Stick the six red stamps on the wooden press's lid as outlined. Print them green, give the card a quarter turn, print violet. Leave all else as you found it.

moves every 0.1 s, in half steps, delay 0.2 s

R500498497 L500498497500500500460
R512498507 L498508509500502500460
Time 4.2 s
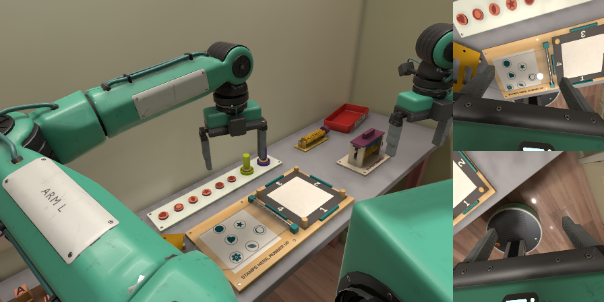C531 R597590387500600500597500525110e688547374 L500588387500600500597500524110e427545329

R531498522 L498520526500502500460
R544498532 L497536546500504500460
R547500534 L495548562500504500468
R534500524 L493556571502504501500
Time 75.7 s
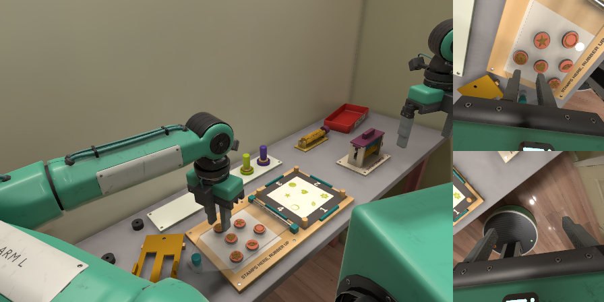C531 R606590395500600500597500525110e695549369 L492615370500600500583500444027e416558316

L560500585501470498500
L559500584503470500500e564494578
L557502583502470501500
L552502576502470501500
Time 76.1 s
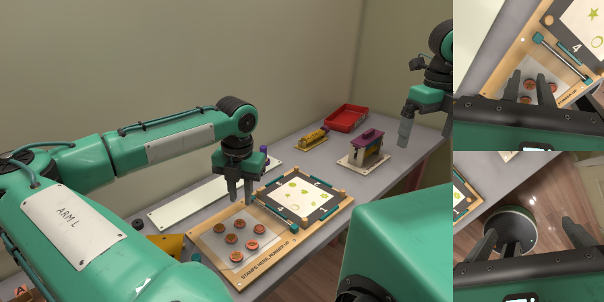C531 R606589395500600500597500525110e695549369 L505615389500600500593500464027e429558334

L540510556501470498500
L523514533501474498500
L507510513503484500500
L500502503503494500500
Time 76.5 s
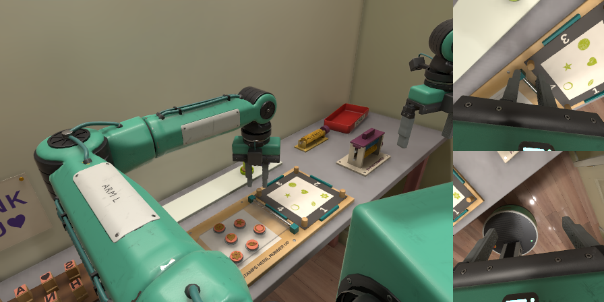C531 R607590395500600500597500525110e695549369 L514617402500600499599500485027e440559344

hold
hold
L500514497
L501528496
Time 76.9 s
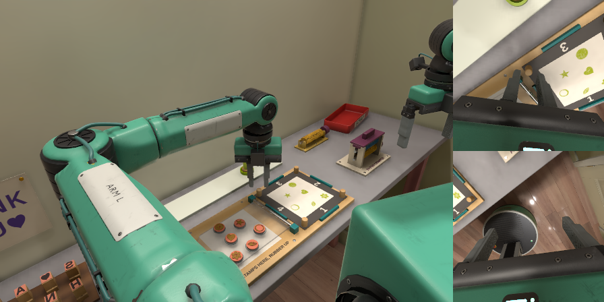C531 R607589395500600500597500525110e695549369 L514617402500600500599500488027e440559345

L500532497
L500526497
L500516497
L500506497
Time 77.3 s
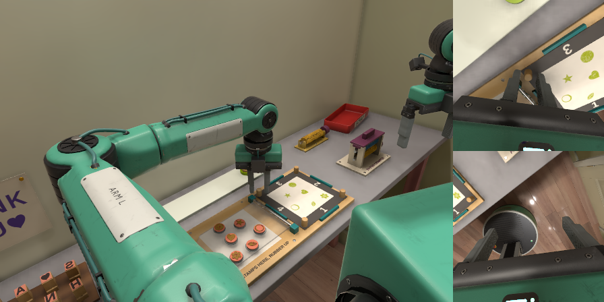C531 R607589395500600500597500525110e695549369 L514623402500600500599500488027e440563345

L498502499
hold
L498498499500500500483
L500498497
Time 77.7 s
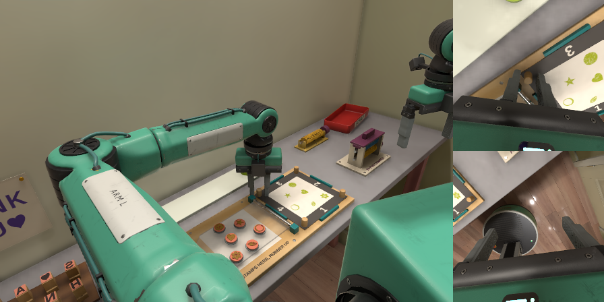C531 R607589395500600500597500525110e695549369 L514624402500600500599500488027e440563345

hold
L500498497500500500496
L500498497500500500496
L498498499500500500504
L498494499
L500486497
L500476497
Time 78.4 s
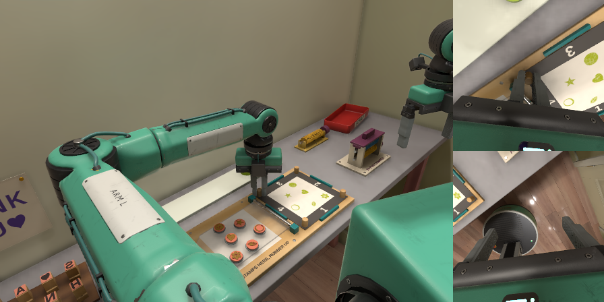C531 R607589395500600500597500525110e695549369 L514624402500600500599500488013e440563345

L500468497
L501468506500508500500
L502478520500524500500
L507488531500534500500
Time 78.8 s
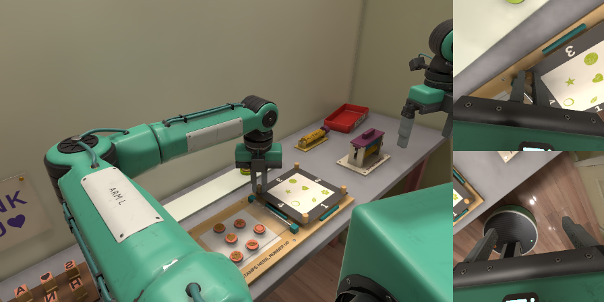C531 R606589395500600500597500525110e695549369 L514619402500600500599500487013e440561345

L510494533501538498500e525498520
L512498530501538498500e526498518
L513500528500538500500e525498517
L516498528500538500500e528504519
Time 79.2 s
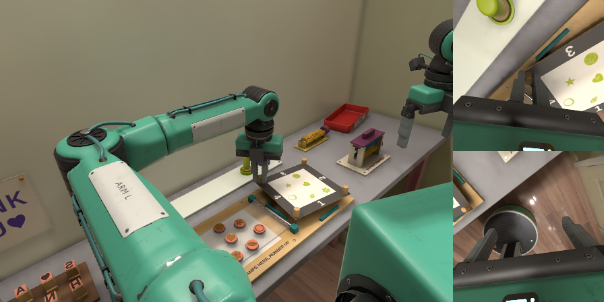C531 R607589395500600500597500525110e695550369 L516617409500600500593500462013e445560349

L518494529501536498500
L520500526501536498500
L522498524500536500500
L524498521500538500500
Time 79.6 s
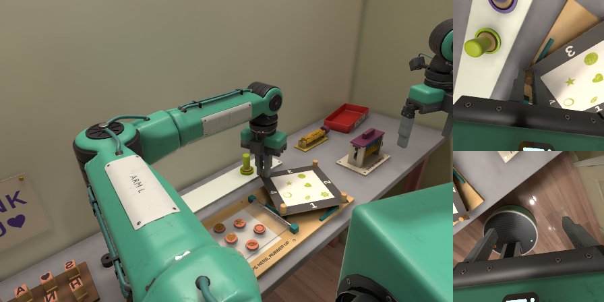C531 R607589395500600500597500525110e695550369 L519617416500600500579500438013e451560353

L526498518500538500500
L526498518500538500500
L528498516501538498500
L530498513501538498500
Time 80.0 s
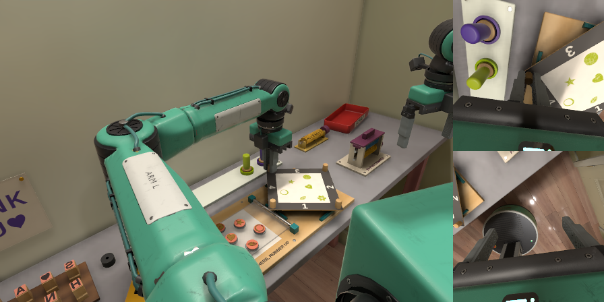C531 R607590395500600500597500525110e695549369 L525617421500600500558500418013e458561357

L531498512502538501500e535494514
Re498502503 L531496509502538501500
L532496507500536500500e533500513
Re499492502 L532498505501536498500
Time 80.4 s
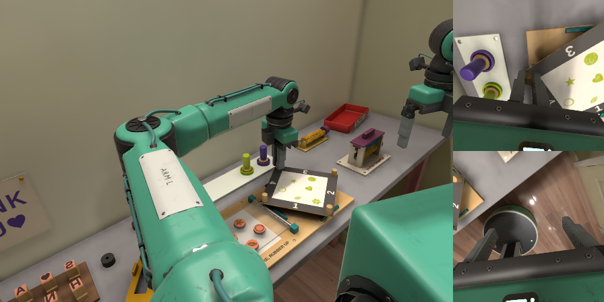C531 R607590395500600500597500525110e695550369 L532618424500600500532500405013e464560360

L532508502500538500500e530518513
Re499494502 L534504501500538500500e531512512
L535514497498536499500
L525508497500528500500
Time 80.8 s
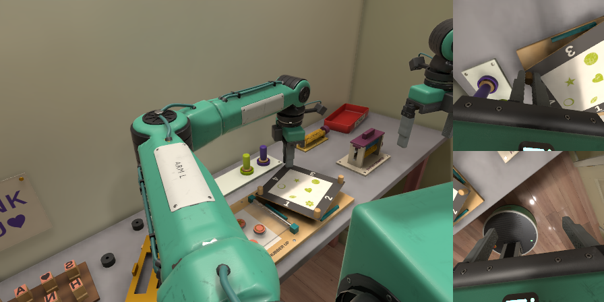C531 R606589395500600500597500525110e695549369 L539618425500600500504500400013e471561362

hold
L501498496
hold
hold
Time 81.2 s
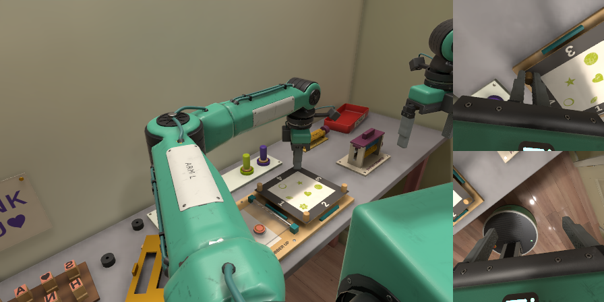C531 R607589395500600500597500525110e695549369 L544620425500600500488500401013e473562363

L497508498498502499500
L494516498
L494518498
L497514498
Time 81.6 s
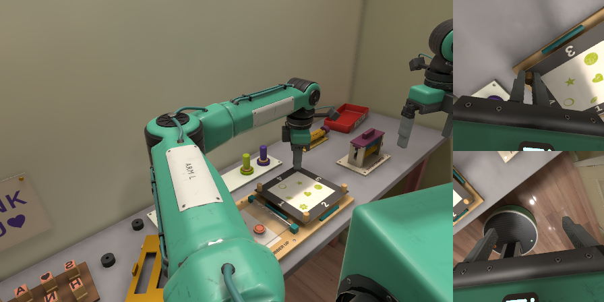C531 R607590395500600500597500525110e695549369 L543621425500600500487500401013e473564363

L498510496
L498506496500500500513
hold
hold
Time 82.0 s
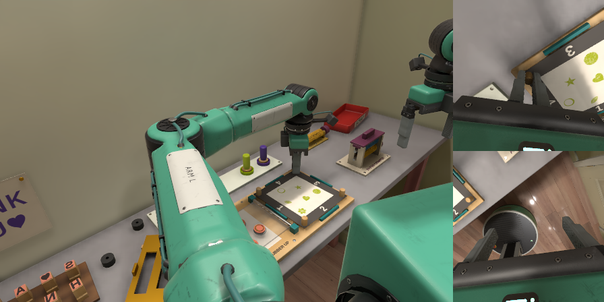C531 R607590395500600500597500525110e695549369 L543624425500600500487500401013e473565363

L498498499
L500496497
L500480497
L498462499502498501510
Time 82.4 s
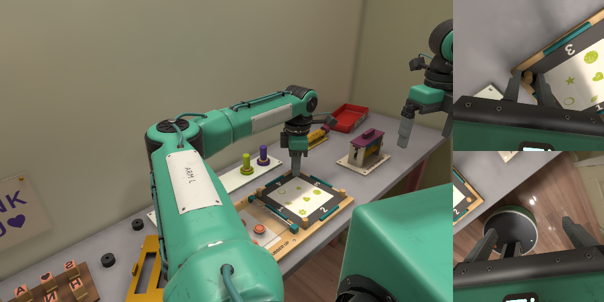C531 R606589395500600500597500525110e695549369 L543625425500600500487500401026e473565363

L497458500502486501500
L492464504500472500500e506476502
L478466516500466500500e502480501
Re498500503 L465466526500464500500e501484498
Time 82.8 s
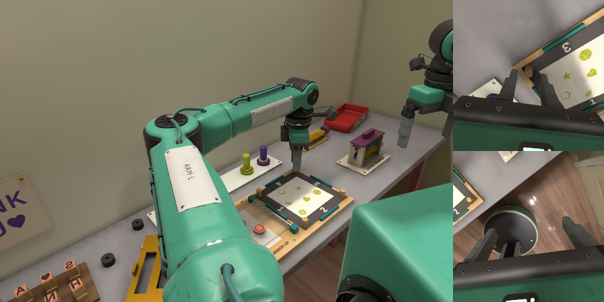C531 R607589395500600500597500525110e695549369 L543618426500600500494500400036e473561363

L456470534500464500500
L451474540500466500500
L448470543500466500500
L448478538500466500500
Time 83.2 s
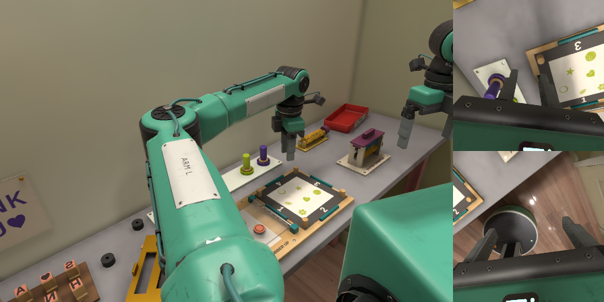C531 R607590395500600500597500525110e695549369 L535612432500600500521500402036e472558363

L453482534500464500500
L459488529502466501500
L471496521502466501500
L481504511502468501500
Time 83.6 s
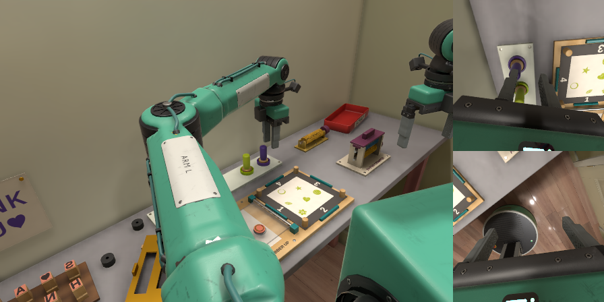C531 R607589395500600500597500525110e695549369 L525607441500600499546499411036e473557363

L492504504500480500500
hold
hold
hold
